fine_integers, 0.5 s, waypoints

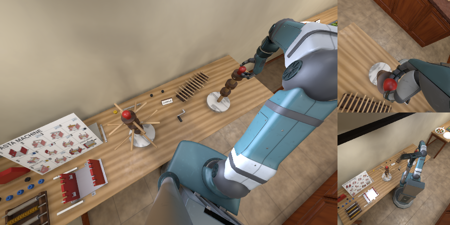R 647 43 1234, 36 49 -80, -46 -65 -60, 34, tips 15 21 125, 23 69 125, 7 71 124. Base. Camera -6 201 1737, 38 19 -90, 45 -89 0
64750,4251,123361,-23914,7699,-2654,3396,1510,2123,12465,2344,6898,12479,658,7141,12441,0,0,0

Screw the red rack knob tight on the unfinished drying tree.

64642,4547,123232,-20800,15120,-5095,1908,1687,3230,12288,2303,6631,12427,632,6665,12309,-1,0,-2
